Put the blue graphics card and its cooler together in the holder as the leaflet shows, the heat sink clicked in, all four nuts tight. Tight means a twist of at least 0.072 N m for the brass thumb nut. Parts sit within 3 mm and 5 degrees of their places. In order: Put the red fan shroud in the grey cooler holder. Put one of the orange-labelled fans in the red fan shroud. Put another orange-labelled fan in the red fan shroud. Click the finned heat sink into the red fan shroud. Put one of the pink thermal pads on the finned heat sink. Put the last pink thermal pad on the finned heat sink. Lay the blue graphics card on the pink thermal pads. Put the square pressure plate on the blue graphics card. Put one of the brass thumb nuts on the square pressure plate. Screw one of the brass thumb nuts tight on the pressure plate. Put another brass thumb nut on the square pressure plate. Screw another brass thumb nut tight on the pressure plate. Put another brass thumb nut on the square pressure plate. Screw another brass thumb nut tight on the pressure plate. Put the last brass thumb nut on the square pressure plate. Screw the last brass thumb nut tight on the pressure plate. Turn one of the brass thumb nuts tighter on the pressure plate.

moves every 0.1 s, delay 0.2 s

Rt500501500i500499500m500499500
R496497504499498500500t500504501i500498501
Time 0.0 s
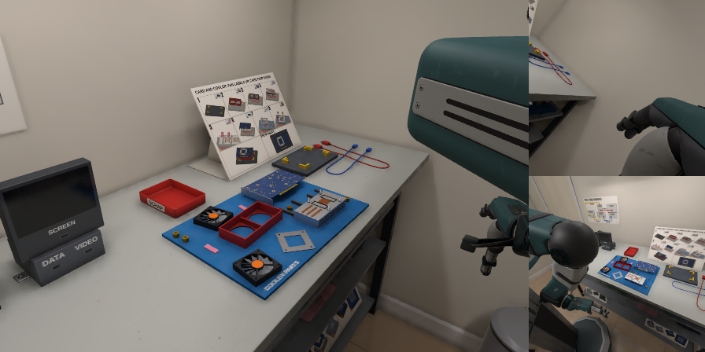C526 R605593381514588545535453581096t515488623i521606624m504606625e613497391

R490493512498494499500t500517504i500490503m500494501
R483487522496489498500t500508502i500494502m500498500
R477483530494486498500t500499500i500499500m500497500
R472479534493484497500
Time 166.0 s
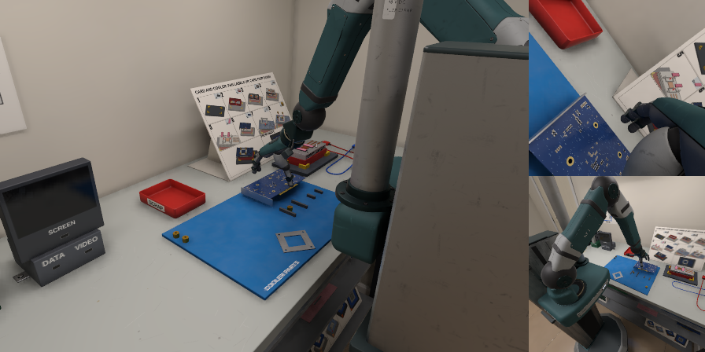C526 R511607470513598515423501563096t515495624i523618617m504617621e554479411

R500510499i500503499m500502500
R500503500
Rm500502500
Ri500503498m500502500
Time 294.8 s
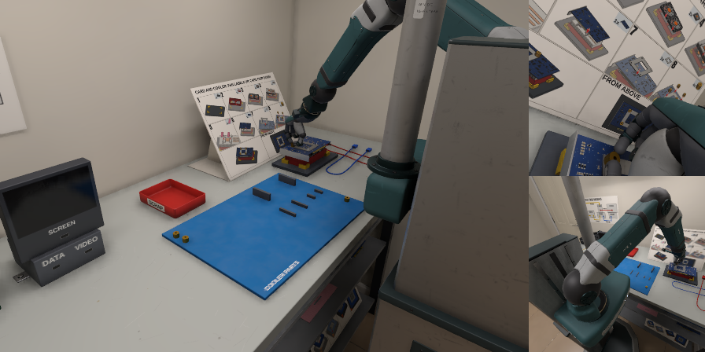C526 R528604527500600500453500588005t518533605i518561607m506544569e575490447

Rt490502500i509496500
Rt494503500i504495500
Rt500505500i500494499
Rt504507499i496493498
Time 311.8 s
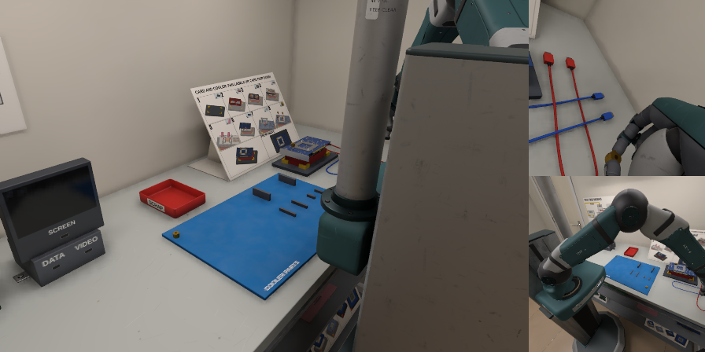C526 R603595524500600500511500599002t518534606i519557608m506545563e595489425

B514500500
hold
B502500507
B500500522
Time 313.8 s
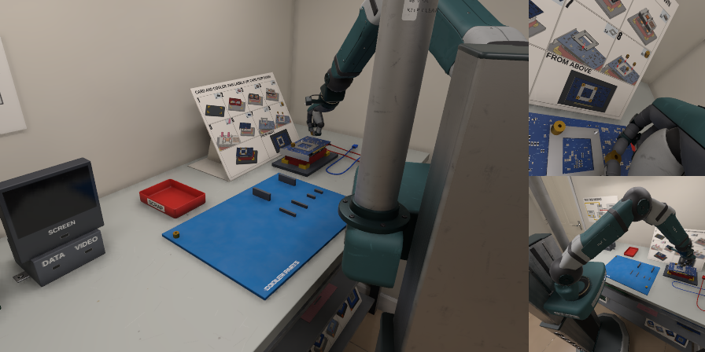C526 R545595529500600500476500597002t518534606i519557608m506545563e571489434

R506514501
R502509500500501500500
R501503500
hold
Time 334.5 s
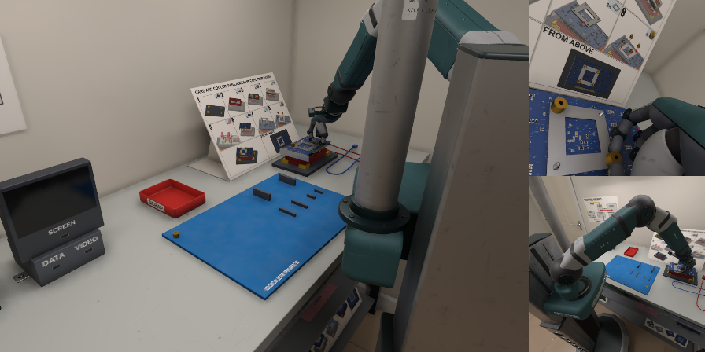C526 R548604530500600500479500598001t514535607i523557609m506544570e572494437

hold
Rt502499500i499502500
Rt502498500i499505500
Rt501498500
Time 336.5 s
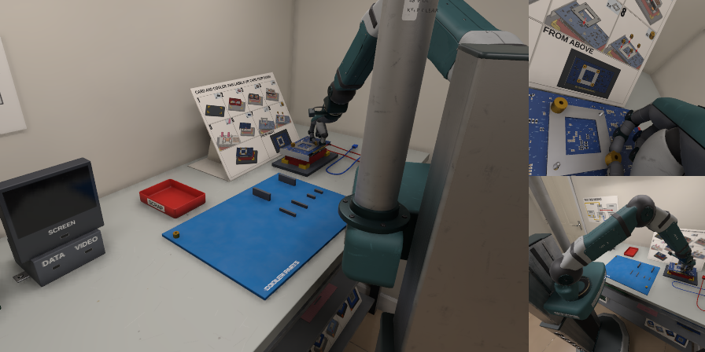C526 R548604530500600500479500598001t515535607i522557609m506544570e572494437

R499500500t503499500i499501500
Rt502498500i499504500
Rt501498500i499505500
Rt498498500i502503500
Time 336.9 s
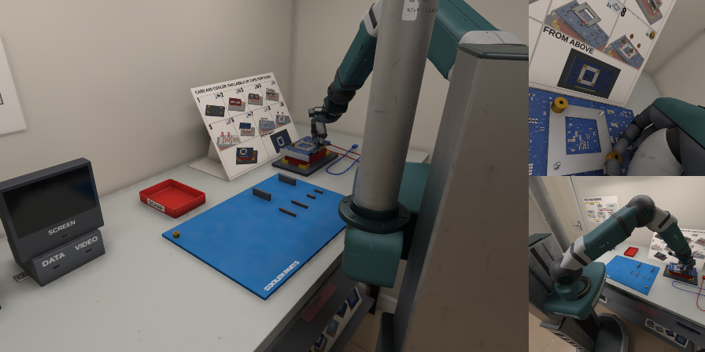C526 R548604530500600500479500598002t520534606i518558609m506544570e572494437

Rt492500500i506501500
R502499500t489501500i510497500
Rt489502500i509496500
Rt494503499i504495499
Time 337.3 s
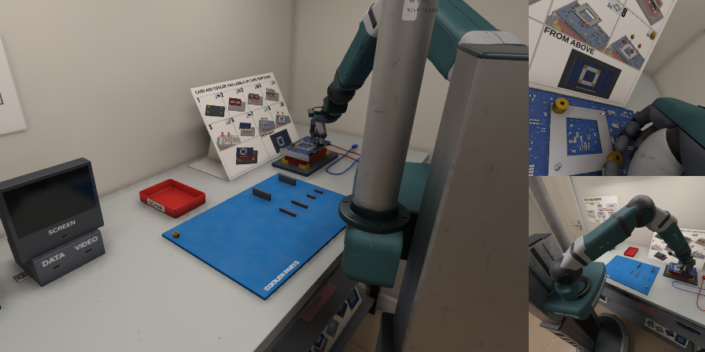C526 R548604530500600500479500598007t518532606i520562609m506544570e572494437

Rt500506499i499494498
Rt505508499i496492498
Rt506506499i496494498
hold
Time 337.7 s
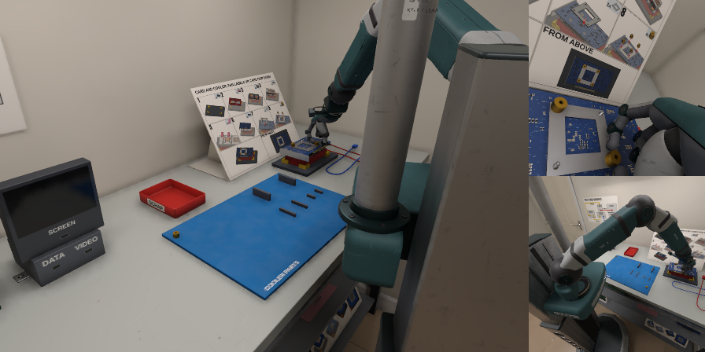C526 R548604530500600500479500598001t508535606i528557608m506544570e572494437

Rt505503498i496496497
Rt506503498i496496497
Rt506503498i495496497
Rt507504498
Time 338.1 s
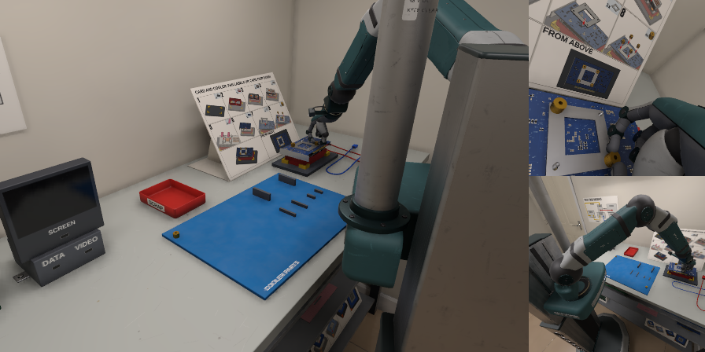C526 R548604530500600500479500598000t511537606i526556609m506544570e572494437

Rt506504497i496495497
Rt506505497
Rt505505497
R499501499
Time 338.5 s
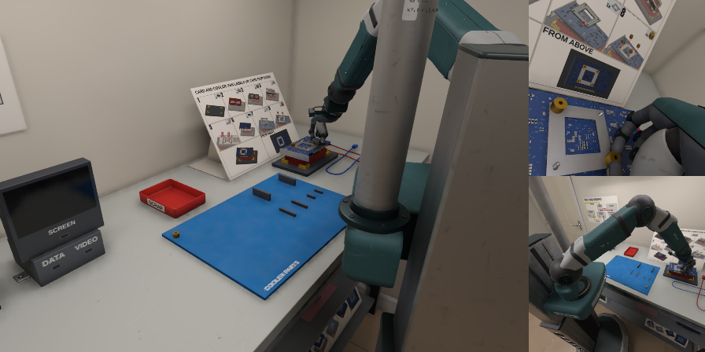C526 R548604530500600500479500598002t516535607i521558609m506544570e572494437

Rt503502498i500498498
Rt503499499i499502499
Rt503497500i499504500
R500500500t501497500
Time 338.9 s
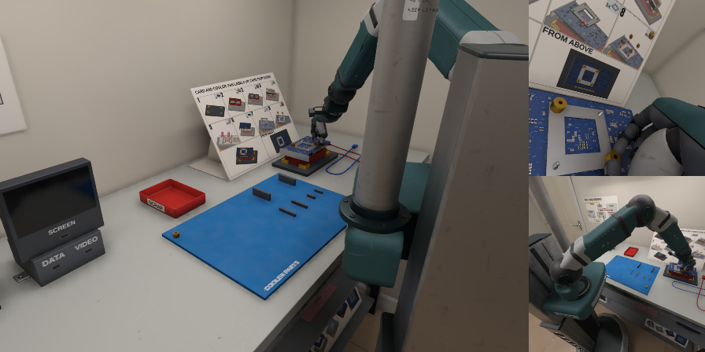C526 R548604530500600500479500598002t519534606i519558609m506544570e572494437

Rt499498501
Rt498499500i501501500
R501499501
Rt501500500i499500500
R501500500t498499500i499501499m500499503
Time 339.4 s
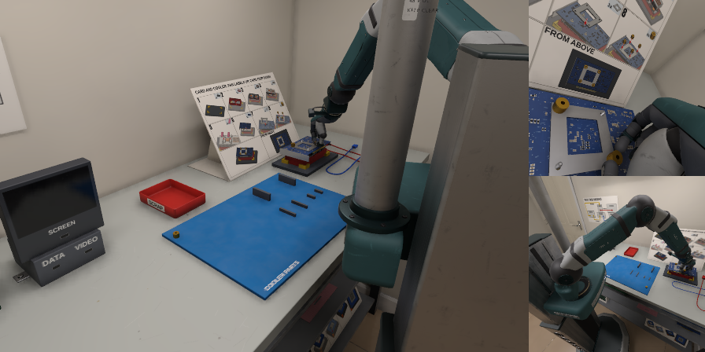C526 R548604530500600500479500598007t520531606i518562609m506544570e572494437

Rt498499501i499502499m500499505
Rt498501501i501497500
Rt499505500i501495500m500500502
hold
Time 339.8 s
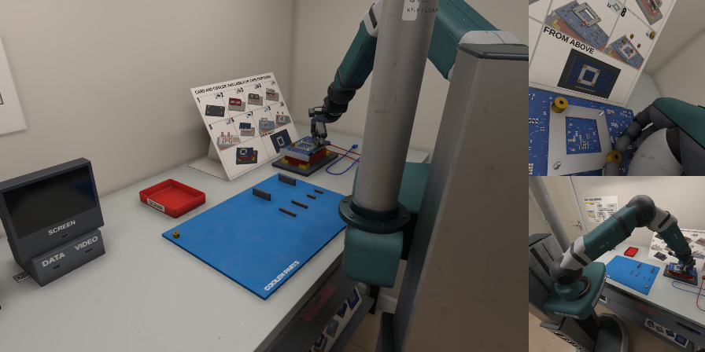C526 R548604530500600500479500598008t519530606i518563608m506543572e572494437

Ri500494500
Rt500499499i500499499
Rt500501499i500497498m500500498
Rt501503498i501496497m500500497
Rm500500497
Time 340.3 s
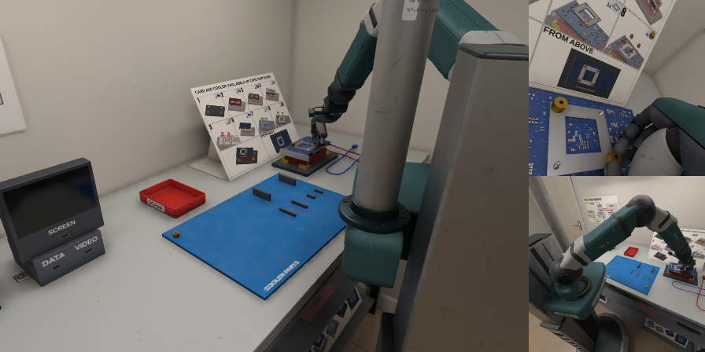C526 R548604530500600500479500598004t518533606i518559608m506543574e572494437

Rt500504498i501496498m500500497
Rt500504499i501495498m500500497
R499499500m500500497
Rm500500497
Rm500500497
hold
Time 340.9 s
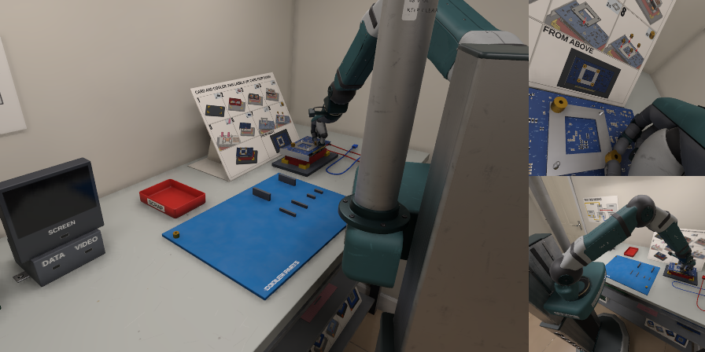C526 R548604530500600500479500598002t518534606i519558608m506544569e572494437

Rm500500497
hold
hold
Rm500501498
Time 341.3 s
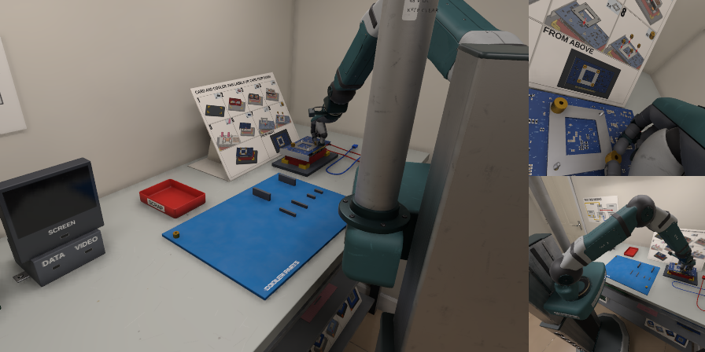C526 R548604530500600500479500598002t518534606i519558608m506544566e572494437

R500500499
hold
hold
Ri501497498m500500501
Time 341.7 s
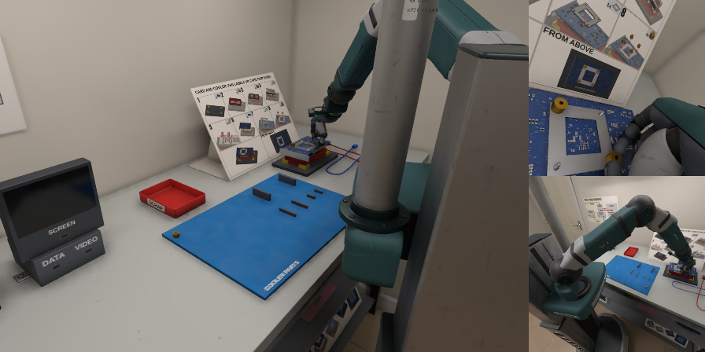C526 R548604530500600500479500598003t518534606i519558608m506544563e572494437

Rt500499500i500503500m500500502
Rt500498500i501505500m500500503
Rt497498500i503504500m500500503
R501500501t493499500i506500500
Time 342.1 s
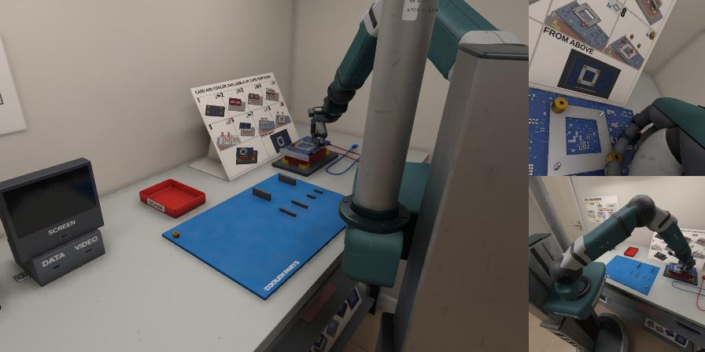C526 R548604530500600500479500598003t517534606i519559608m506545564e572494437

Rt490501500i508497500m500500502
R501500500t492502500i507496500
Rt497504500i503495500m500500502
Rt502506499i498494499
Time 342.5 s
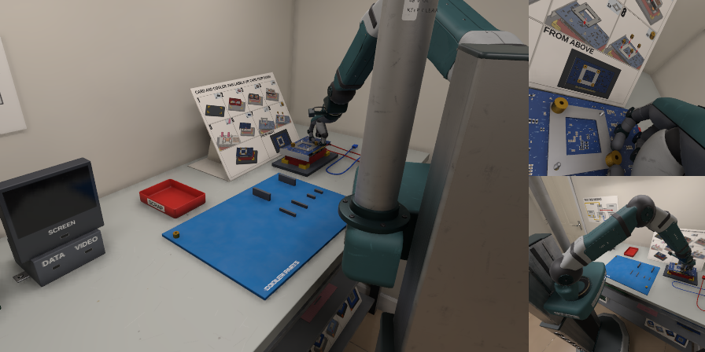C526 R548604530500600500479500598006t511532606i525561608m506544567e572494437

Rt505508499i496492498
Rt505505499i496494498
Rt504503499m500500501
Rt505503498i496496497
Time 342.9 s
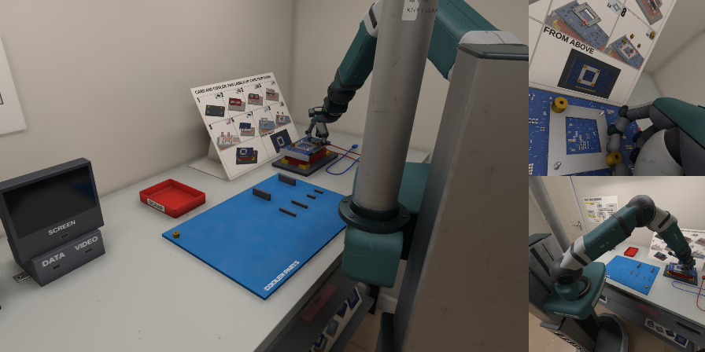C526 R548604530500600500479500598000t509537606i527555608m506544569e572494437

Rt505503498i496496497
Rt506503498i496496497
Rt506504498i496496497
Rt506504498i496495497
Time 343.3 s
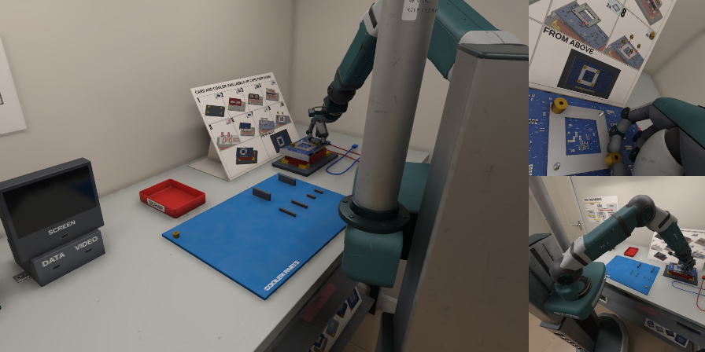C526 R548604530500600500479500598000t511536607i525556609m506544569e572494437

Rt506505497i497495497
hold
R499500500t503499499i499500499
Rt502498499i499503499
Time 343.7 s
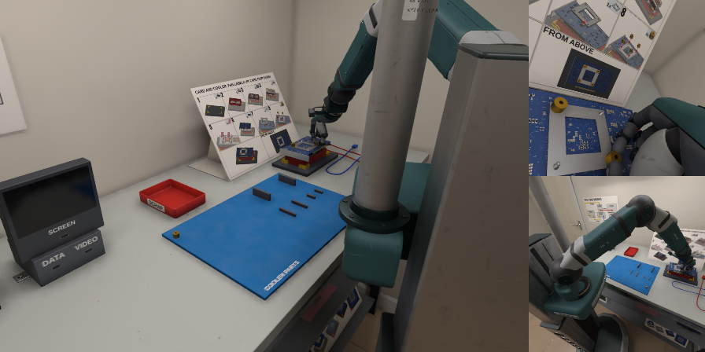C526 R548604530500600500479500598002t516535607i520558609m506544569e572494437

Rt502497499i499505499
Rt499498500i501503500
Rt494499500i505501500
Rt490501500i509498500
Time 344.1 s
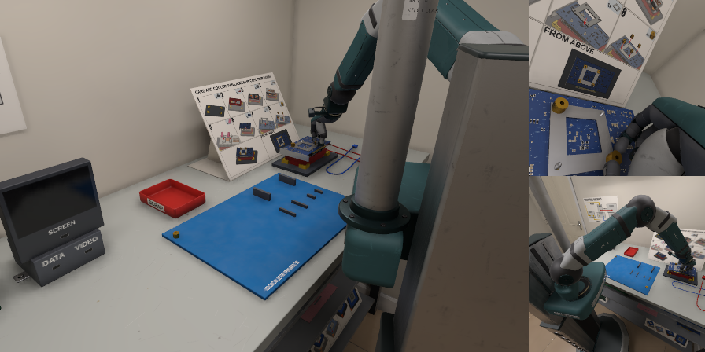C526 R548604530500600500479500598005t519532606i518561608m506544569e572494437

Rt489503500i509496500
R501500500t493503501i505495500
Rt499505500i500494499
Rt504507499i496493498
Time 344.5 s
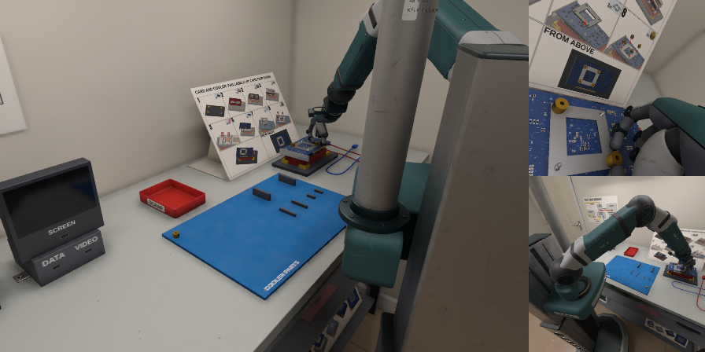C526 R548604530500600500479500598005t510532606i526560608m506544569e572494437

Rt506508498i496493498
Rt505504499
Rt505503499i497496498
Rt505503498i496496497
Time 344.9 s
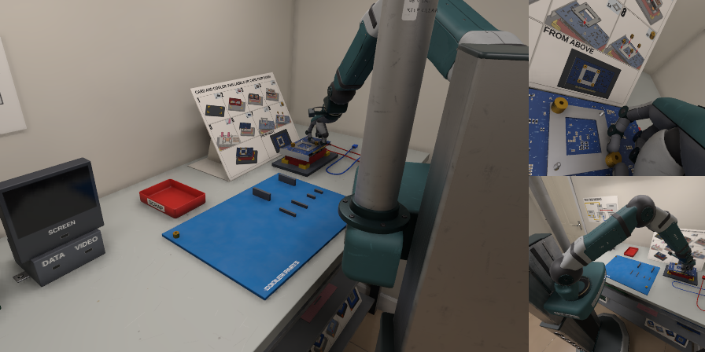C526 R548604530500600500479500598000t509537606i526555608m506544569e572494437

Rt506503498
Rt507503497i496496497
Ri496496497
Rt507504497i496496497
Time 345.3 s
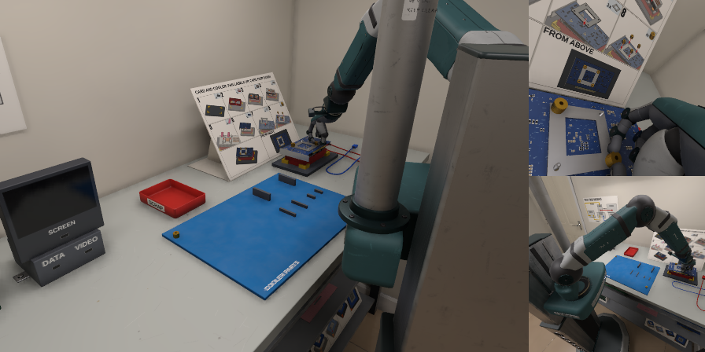C526 R548604530500600500479500598000t511536607i524556609m506544569e572494437

hold
hold
Rt503499500i499501500
Rt502497500i499504500
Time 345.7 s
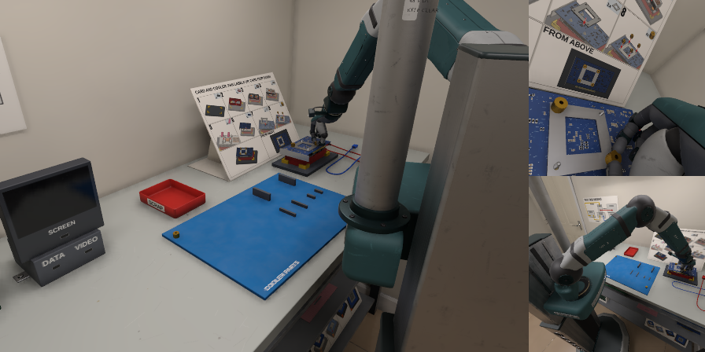C526 R548604530500600500479500598002t516534606i519558608m506544569e572494437

R499499499t501497500
Rt496498500i503503500
Rt492500500i508500500
Rt489502500i510497500
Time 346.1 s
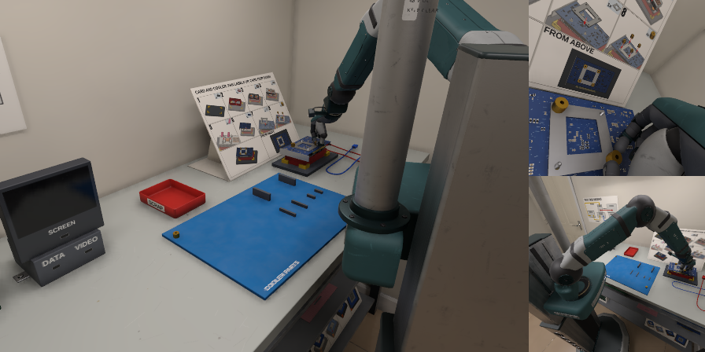C526 R548604530500600500479500598006t519532606i518561608m506544569e572494437

R501500501t492503500i507496500
Rt497504500i502494499
R501500500t502506499i497493498
Rt505508498i496492497
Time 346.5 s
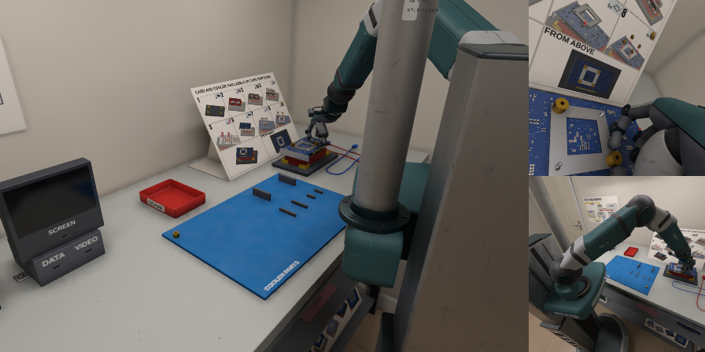C526 R548604530500600500479500598004t508533606i528560609m506544569e572494437

Rt505505499i496495498
hold
Rt505503498i496496497
Rt506503498i496496497
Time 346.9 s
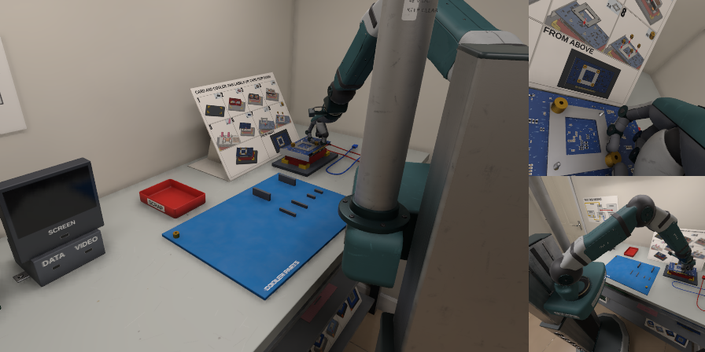C526 R548604530500600500479500598000t510537606i527555608m506544569e572494437

Ri496496497
Rt506504497i496495497
Rt506504497i496495497
hold
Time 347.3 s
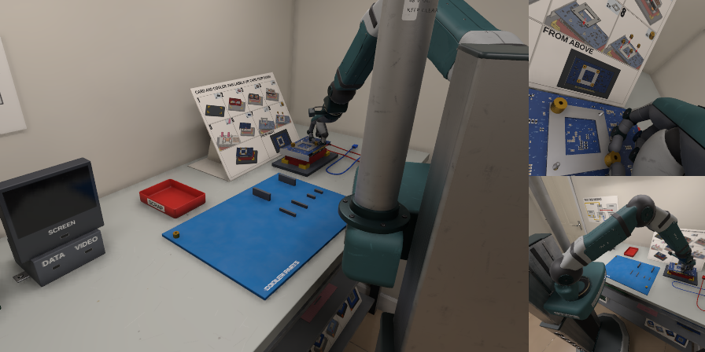C526 R548604530500600500479500598001t513535607i523557609m506544569e572494437

Rt504505497
Rt502499500i499501500
Rt501498500i499504500
R499500500t501497500i499505500
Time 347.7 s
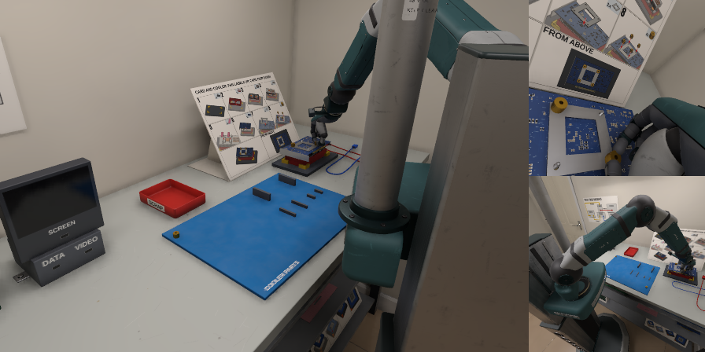C526 R548604530500600500479500598002t518534606i519558609m506544569e572494437

Rt498498499i502503499
Rt493499500i506500500
Rt490501500i510497499
R502499500t490502501i509496500
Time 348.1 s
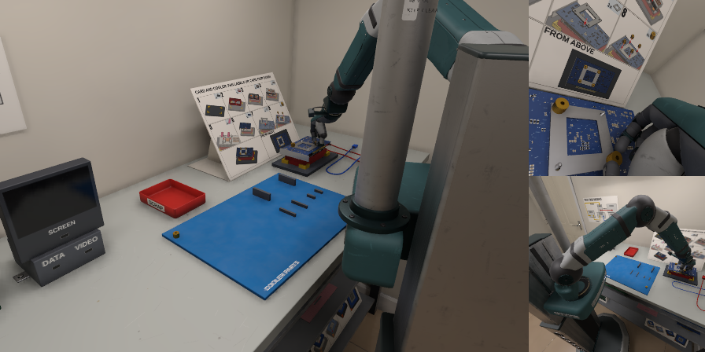C526 R548604530500600500479500598007t518532606i518562608m506544569e572494437

Rt495504500i504495499
R501500500t501506499i499494499
Rt504508498i495493498
Rt506506499i496494498
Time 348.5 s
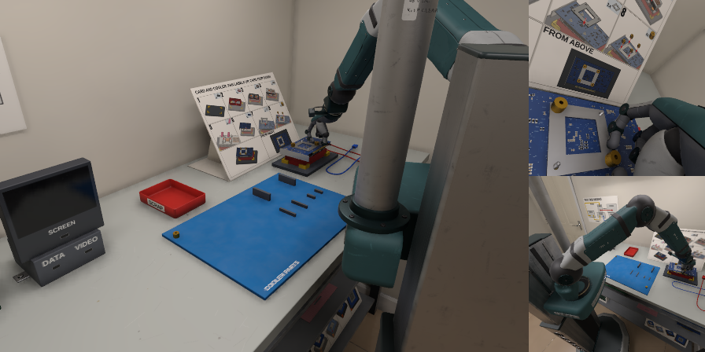C526 R548604530500600500479500598003t507533607i529558608m506544569e572494437

hold
Rt505503499i497495498
Rt505503498i496495497
Rt505503498i495496497
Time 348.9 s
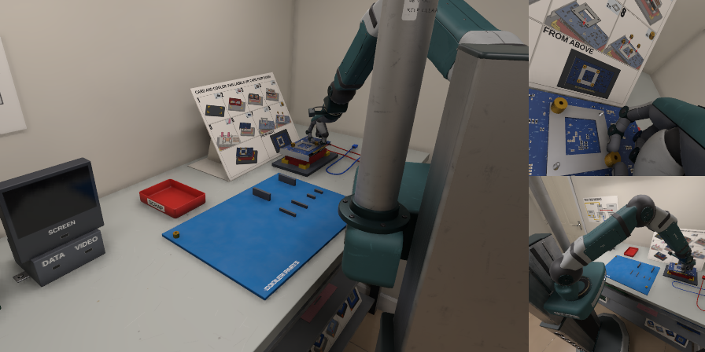C526 R548604530500600500479500598000t510537606i526556608m506544569e572494437

Rt506503498i495496497
Rt506504498
Rt506504497i497495497
Rt505505497
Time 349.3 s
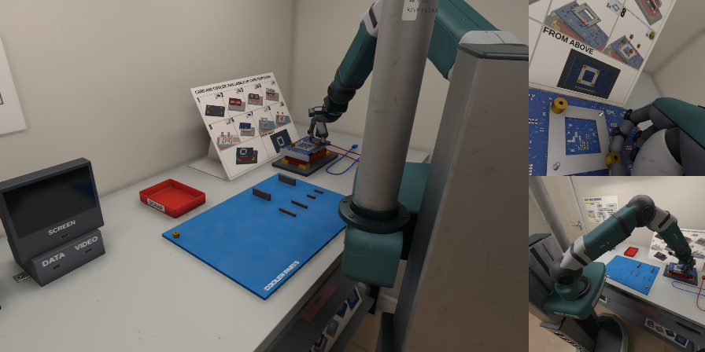C526 R548604530500600500479500598001t513535607i522557609m506544569e572494437

Rt503499500i498500500
R499500500t502499500i499503500
Rt502497500i499505500
Rt500498499i501504499
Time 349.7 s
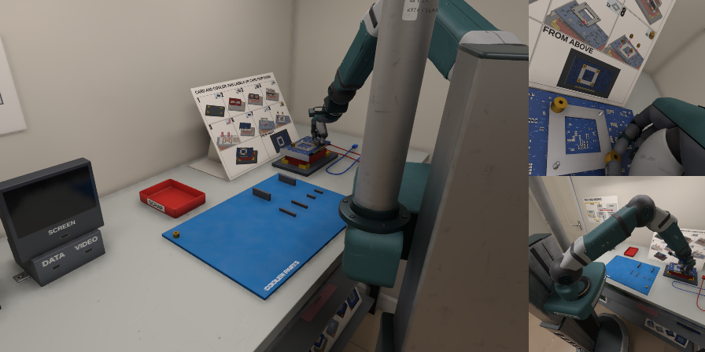C526 R548604530500600500479500598002t517534606i518558608m506544569e572494437

Rt495499499i504502499
Rt491501500i509498500
Rt489502500i510496500
R501500500t492503500i506495500
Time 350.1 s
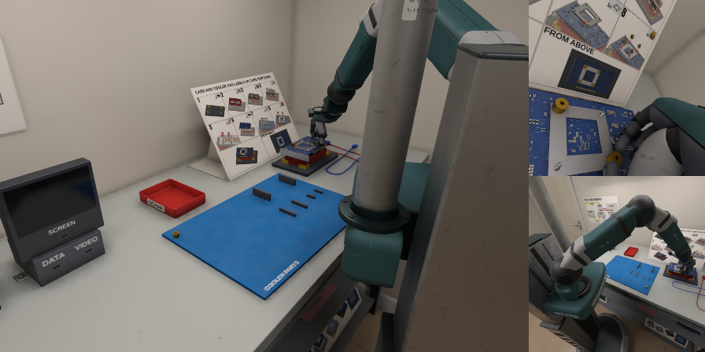C526 R548604530500600500479500598007t518532606i519563608m506544569e572494437

Rt498504500i501495499
Rt503506499i496493498
Rt505507499i495493498
Rt505505499
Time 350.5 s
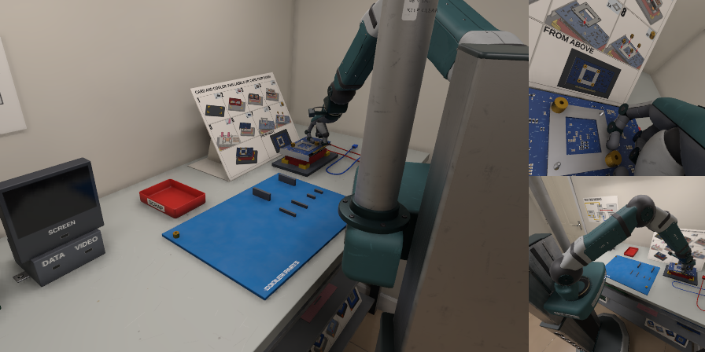C526 R548604530500600500479500598002t507534606i528558608m506544569e572494437

Rt505503499
Ri497496497
Rt506503498i496496497
Rt506503498i496496497
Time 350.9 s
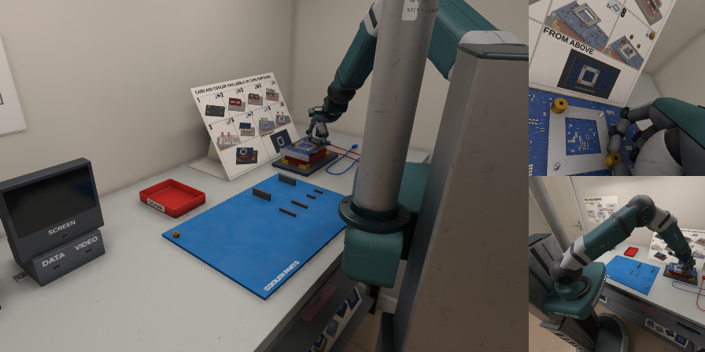C526 R548604530500600500479500598000t510537607i526556608m506544569e572494437

Rt506504497i496496497
Rt506505497i497495497
Rt506505497
R499500500i499495498
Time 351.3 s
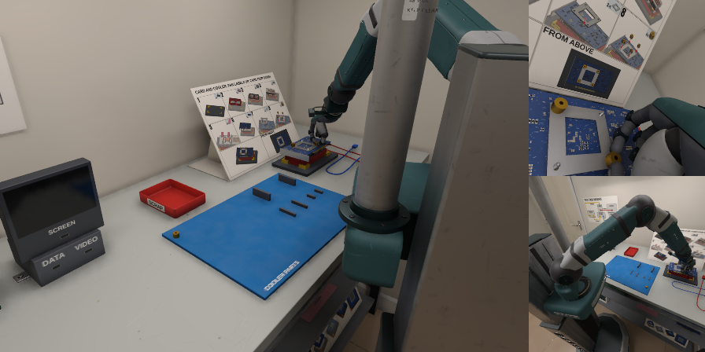C526 R548604530500600500479500598001t514535607i521557609m506544569e572494437

Rt503499500i499501500
Rt502498500i499504500
Rt502497500i500505500
Rt498498499i503503499
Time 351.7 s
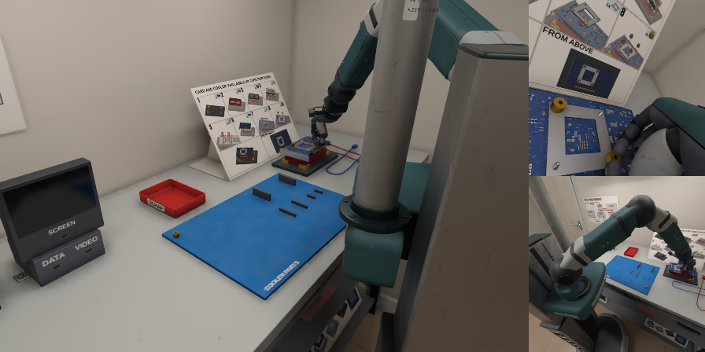C526 R548604530500600500479500598002t517534606i518558608m506544569e572494437

Rt493500500i507500500
Rt489502500i509497500
R501500500t490503500i508496500
Rt495504500i503495499
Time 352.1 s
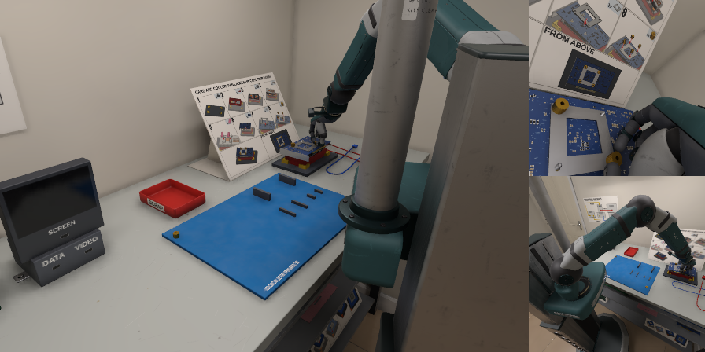C526 R548604530500600500479500598007t516531606i521562608m506544569e572494437

Rt501506499i498494498
Rt505507499i495492498
Rt506505499
hold
